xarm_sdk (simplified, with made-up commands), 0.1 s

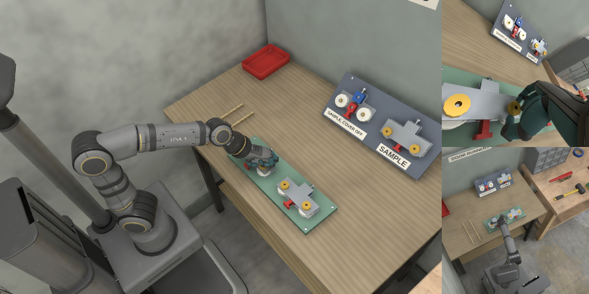R 431 -112 41, -2 2 -100, 78 -62 -2, 16, tips 14 19 90, 14 59 92, 6 37 62. Base. Camera 102 -608 891, 25 59 -77, 80 -57 -17
arm.set_servo_cartesian([431.3, -111.8, 41.0, -178.8, -0.2, 51.7])
arm.set_gripper_position(170)
arm.move_thumb(14.4, 19.2, 90.4)
arm.move_index(14.3, 59.3, 91.7)
arm.move_middle(5.6, 36.7, 61.7)
base.move(0.0, 0.0, 0.0)

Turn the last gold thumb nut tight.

arm.set_servo_cartesian([433.5, -113.3, 43.2, -179.9, 0.2, 79.2])
arm.set_gripper_position(169)
arm.move_thumb(15.0, 19.4, 90.4)
arm.move_index(14.4, 58.2, 91.5)
arm.move_middle(5.6, 36.9, 62.2)
